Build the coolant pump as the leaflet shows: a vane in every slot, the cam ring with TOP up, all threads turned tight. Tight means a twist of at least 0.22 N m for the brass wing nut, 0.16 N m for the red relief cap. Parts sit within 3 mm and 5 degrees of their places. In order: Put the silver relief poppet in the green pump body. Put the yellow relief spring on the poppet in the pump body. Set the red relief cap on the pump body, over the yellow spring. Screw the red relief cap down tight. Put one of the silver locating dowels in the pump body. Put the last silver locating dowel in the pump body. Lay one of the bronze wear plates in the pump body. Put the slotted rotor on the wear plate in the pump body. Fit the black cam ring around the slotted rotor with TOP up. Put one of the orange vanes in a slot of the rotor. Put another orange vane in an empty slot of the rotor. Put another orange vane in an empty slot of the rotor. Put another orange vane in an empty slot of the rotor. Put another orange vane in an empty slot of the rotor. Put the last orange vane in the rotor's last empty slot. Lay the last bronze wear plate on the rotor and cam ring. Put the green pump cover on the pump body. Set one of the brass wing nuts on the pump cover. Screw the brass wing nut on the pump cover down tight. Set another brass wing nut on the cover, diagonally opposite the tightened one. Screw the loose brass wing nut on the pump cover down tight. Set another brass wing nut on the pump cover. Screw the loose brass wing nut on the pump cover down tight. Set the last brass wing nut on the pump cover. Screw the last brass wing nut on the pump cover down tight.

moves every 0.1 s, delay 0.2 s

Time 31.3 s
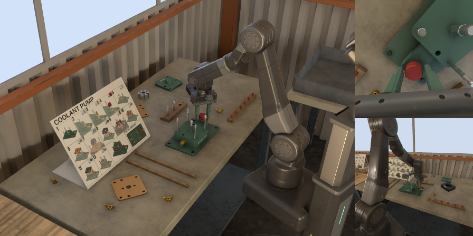C533 R532778671500600500405500468042e574655619

R501499499500501500460
R501499499500501500460
hold
hold
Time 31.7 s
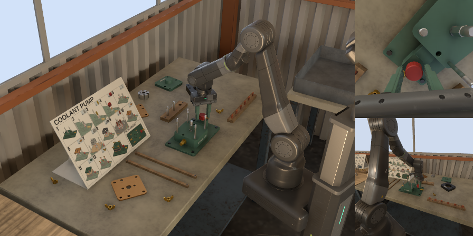C533 R532778671500600500405500468042e574655619

R501500500500500500467
R501500500500503500500
R501500500500521500500
R501500500500541500500
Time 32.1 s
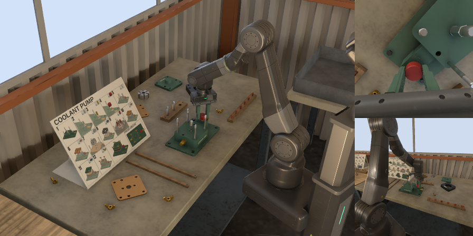C533 R532778671500600500405500469033e574655619

R501500500500551500500
R501500500500553500500
R501499500500553500500
R501499500500553500500
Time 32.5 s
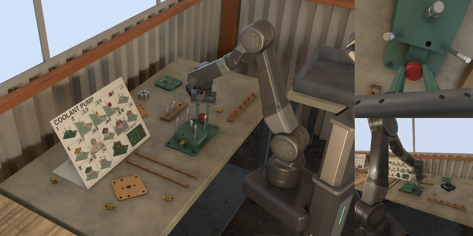C533 R532778671500600500404500527033e574655619

R501499500501553500500
R501499500500553500500
R501499500500553500500
R501499500500553500500
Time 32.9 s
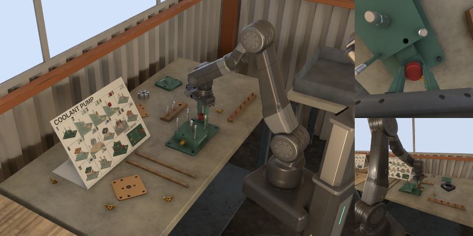C533 R532778671500600500451500587033e574655619

R501499500500553500500
R501499500500553500500
R501499500500553500500
R501499500500553500500
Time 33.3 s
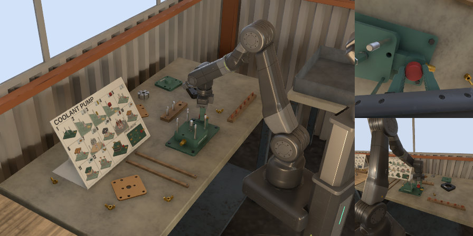C533 R532778671500600500527500596033e574655619

R501499500500553500500
R501499500500553500500
R501499500500553500500
R501499500500553500500
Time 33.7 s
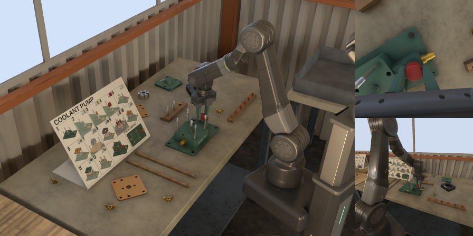C533 R532778671500600500587500549033e574655619

R501499500500553500500
R501499500500553500500
R501499500500553500500
R501499500500553500500
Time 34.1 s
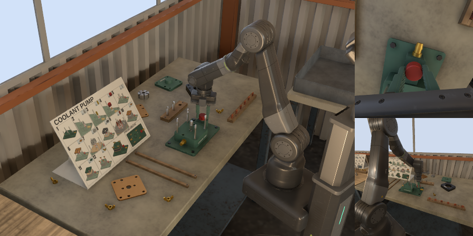C533 R532778671500600500596500473033e574655619

R501499500500553500500
R501499500500553500500
R501499500500553500500
R501498500500553500500
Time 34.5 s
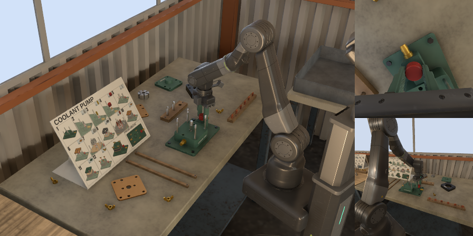C533 R532778671500600500549500413033e574655619

R501498500500553500500
R501498500500550500500
R501498500500531500500
R501498500500512501500
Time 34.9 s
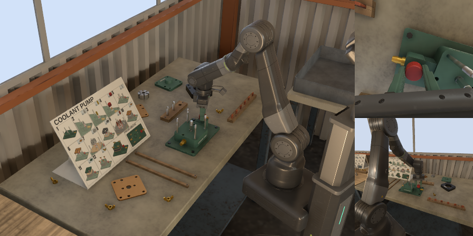C533 R532778671500600500473500404033e574655619

hold
hold
R501498500500499500510
R501498500500499500509
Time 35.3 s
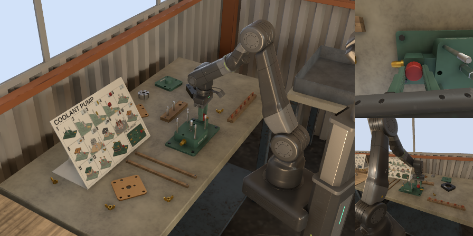C533 R532778671500600500455500411033e574655619

hold
hold
R501499499500496500500
R501500499500478500500
R501500499500459500500
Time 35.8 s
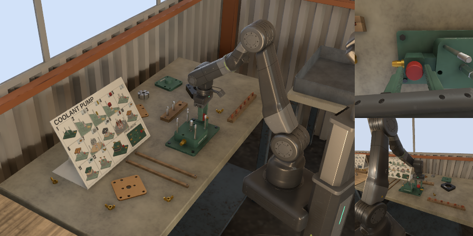C533 R532778671500600500456500410042e574655619

R501500499500449500500
R501499499500447500500
R500499499500447500500
R500499500500447500500
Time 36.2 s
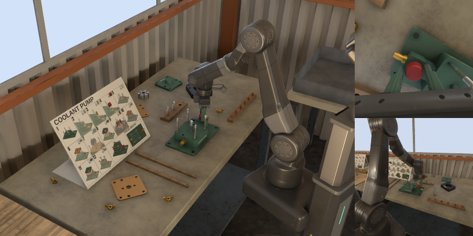C533 R532778671500600500514500401042e574655619

R501500500500447500500
R501500499500447500500
R501499499500447500500
R501499499500447500500
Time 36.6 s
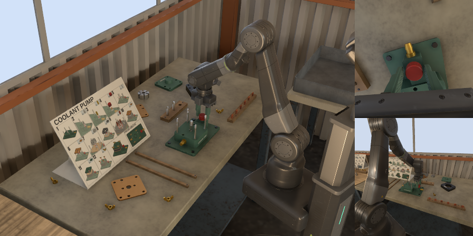C533 R532778671500600500580500440042e574655619

R501499500500447500500
R501499500500447500500
R501499500500447500500
R501500499500447500500
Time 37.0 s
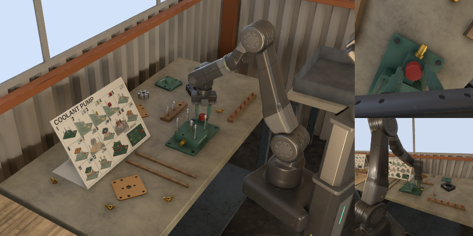C533 R532778671500600500599500514042e574655619

R500500499500447500500
R500499499500447500500
R501499499500447500500
R501499500500447500500
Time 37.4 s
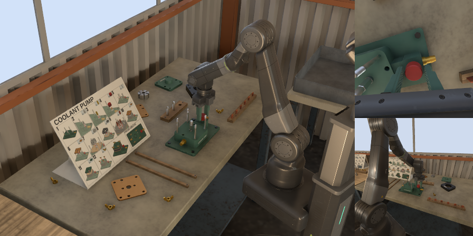C533 R532778671500600500560500580042e574655619

R501500500500447500500
R501500499501447500500
R501499499501447500500
R501499499500448500500
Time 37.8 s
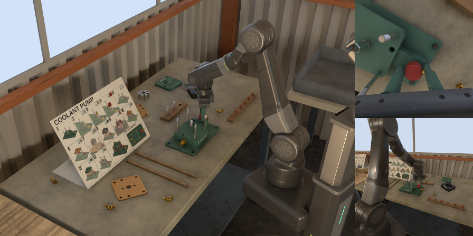C533 R532778671500600500485500599042e574655619

R501499500500448500500
R501500500500447500500
R501499499500447500500
R500499499500447500500
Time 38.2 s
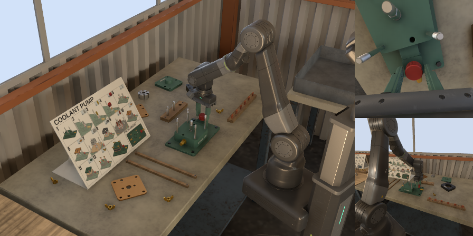C533 R532778671500600500420500560042e574655619

R500499499500447500500
R501500500500451500500
R501500500500469501500
R501499500500488501500
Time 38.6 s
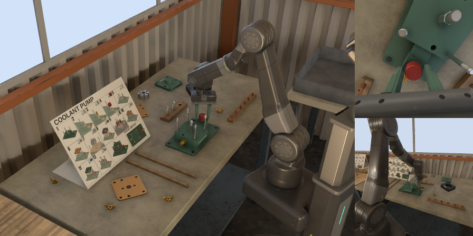C533 R532778671500600500401500486042e574655619

R501499499
R501499499500500500460
R501499499500501500460
R500499500500500500460
R501500500500500500500
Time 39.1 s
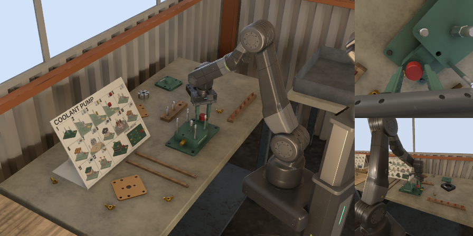C533 R532778671500600500405500468042e574655619

hold
R501499499
hold
hold
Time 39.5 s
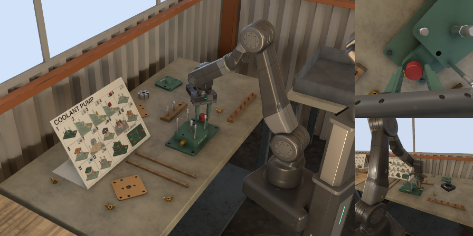C533 R532778671500600500405500468042e574655619

R501500500500500500490
R501500500500500500490
R501500500500504500490
R501500500500522500500
R501500500500541500500
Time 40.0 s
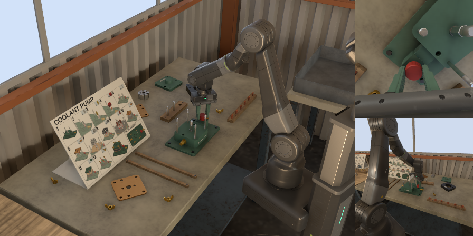C533 R532778671500600500405500468033e574655619

R501500499500551500500
R501500499500553500500
R501500500500553500500
R501499500500553500500
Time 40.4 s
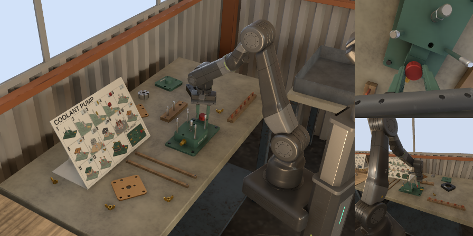C533 R532778671500600500402500518033e574655619

R501499500500553500500
R501499500500553500500
R501499500500553500500
R501499500500553500500
